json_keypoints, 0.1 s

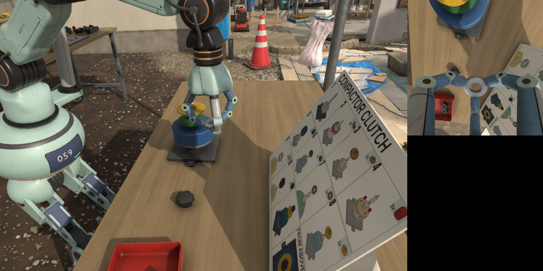R 612 -4 169, 1 0 -100, 100 7 1, 36, tips 0 -25 132, 23 14 132, -23 13 132. Base. Camera 837 -500 480, -38 76 -52, 91 42 -6
{"arm": {"points": [610.3, -4.1, 288.9, 583.7, -5.6, 168.6, 639.6, -1.9, 169.2], "thumb": [0.0, -25.1, 132.2], "index": [22.7, 13.5, 131.8], "middle": [-22.9, 13.4, 131.8]}, "base": [0.0, 0.0, 0.000]}

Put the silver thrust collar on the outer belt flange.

{"arm": {"points": [579.3, 27.5, 314.6, 559.9, 25.0, 194.4, 601.0, 29.6, 194.8], "thumb": [0.0, -20.1, 130.3], "index": [16.9, 9.9, 129.2], "middle": [-17.1, 9.8, 129.3]}}
